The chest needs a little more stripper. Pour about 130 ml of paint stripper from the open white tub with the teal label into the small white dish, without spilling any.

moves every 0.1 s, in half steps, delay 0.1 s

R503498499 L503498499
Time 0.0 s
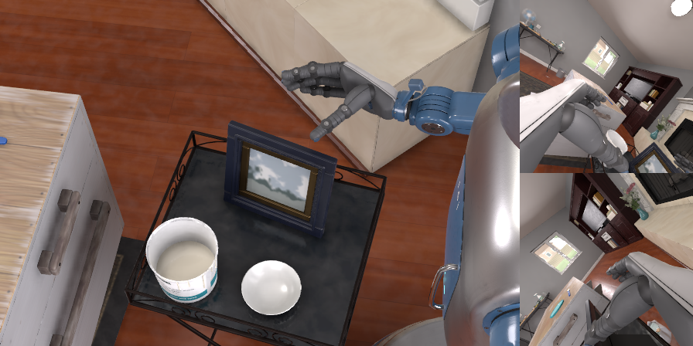C557 R512866528407513467467502594136t521485675i530648677m506649678r482650673l460647646e675824482 L475855376500518598596527495137t521515675i530352677m506351678r482350673l460353646e581824246

Rt500498500i500503499m500501500
R502498501t500488495i500514493m500508495r500504498l500501499 L500498500
Rt499478488i500523486m500521486r500508494l499508495
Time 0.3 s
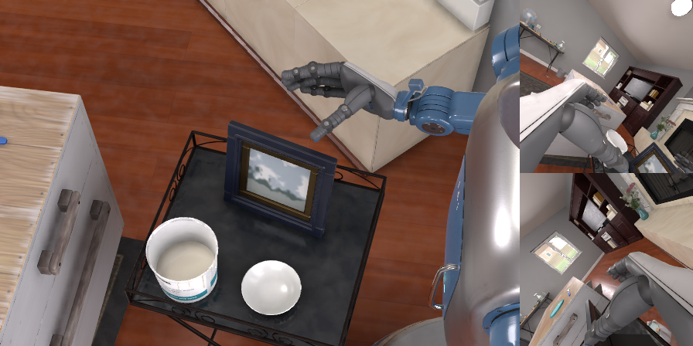C557 R512866528407514467467502594136t521484675i530649677m506649678r482650673l460647646e675824482 L475855376500518598596527495137t521515675i530352677m506351678r482350673l460353646e581824245

Rt499471480i500530474m500533477r500529481l499516489
Rt501476481i500522478m500526477r500527478l497526478
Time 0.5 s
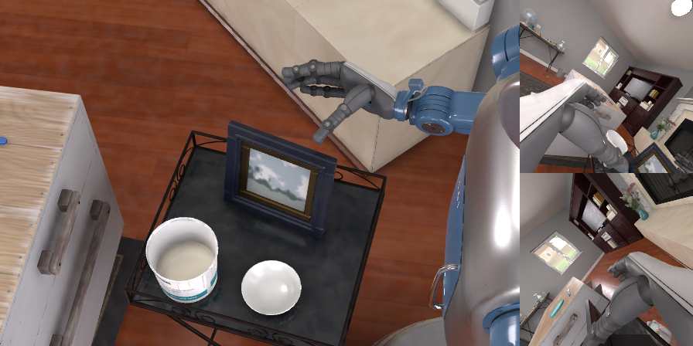C557 R512866528407513467467502594136t521477672i530656674m506654675r482652671l460646646e675824482 L475855376500518598596527495137t521515675i530352677m506351678r482350673l460353646e580824246

Rt502486486i500511487m500513485r500526478l497524476
Rt500494493i500505494m500504493r500510488
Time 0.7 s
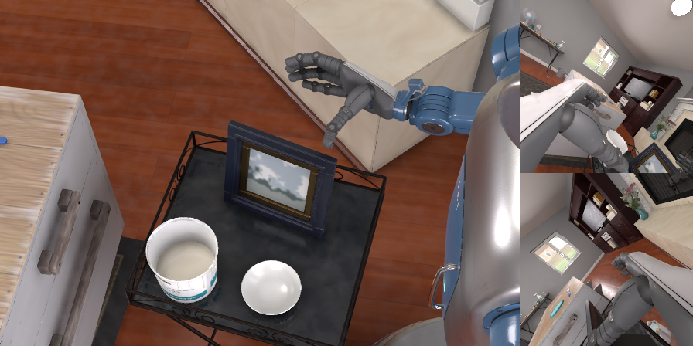C557 R512866529407514467467502594136t521453656i530680653m505681655r482675655l459662635e675824482 L474855376500518598596527495137t521515675i530352677m506351678r482350673l460353646e580824246

hold
Rt499500500i500499500m500501500r500498501l499502498
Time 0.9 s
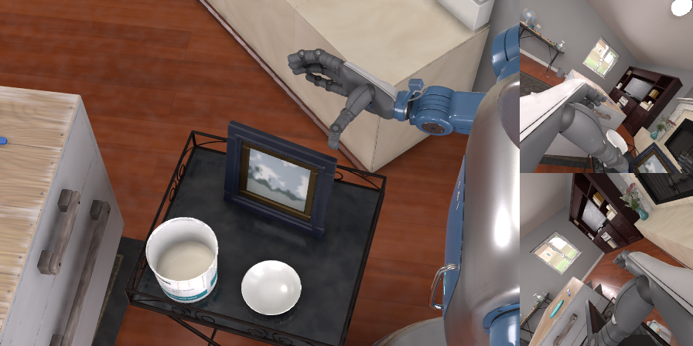C557 R512866529407514467467502594136t522448650i530683650m505684649r482686644l457675621e675824482 L474855376500518598596527495137t521515675i530352677m506351678r482350673l460353646e580824246

R499494494t500504503i500495506m500496505r500494506l502494507
R495486490t500508505i500491509m500492508r500491509l503491510
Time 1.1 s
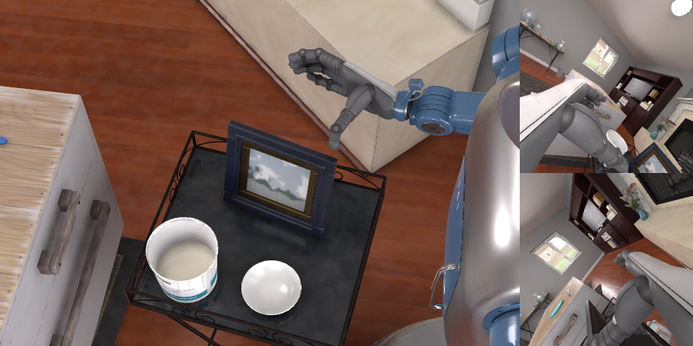C557 R512866529407514467467502594136t521448649i530684648m505685648r482685644l457677619e675824482 L474855376500518598596527495137t521515675i530352677m506351678r482350673l460353646e580824246

R490470478501500498500t500509509i500490510m500490510r500490510l503491510
R483452463502502497500t500511510i500492507m500490510r500490510l501497503
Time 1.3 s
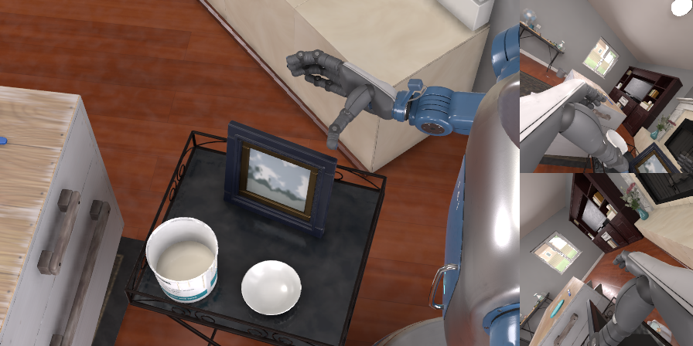C557 R512866528407514467467502594136t521450651i530681652m505683652r482681648l458673624e675824481 L474855376500518598596527495137t521515675i530352677m506351678r482350673l460353646e580824246

R474440451503502495500t500509508i500495505m500495505r500496504l500498502
R468430438503502495500t500504504i500496504m500495505r500497503l500499501
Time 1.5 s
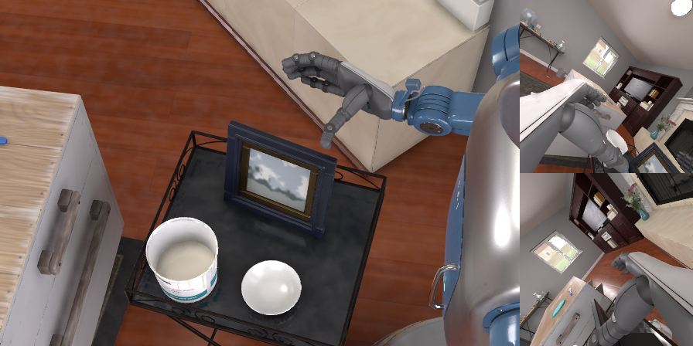C557 R509860524407515467467502594136t521458659i530673659m505675660r482673656l460667630e675825477 L474855376500518598596527495137t521515675i530352677m506351678r482350673l460353646e580824246

R465430431504502493500m500497502
R461432427504502493500
